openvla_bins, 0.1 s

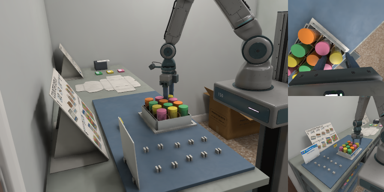R 119 5 1139, 5 95 32, 44 -31 84, 62. Camera 467, -5 -95 -32

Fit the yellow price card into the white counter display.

128 126 127 128 128 128 143
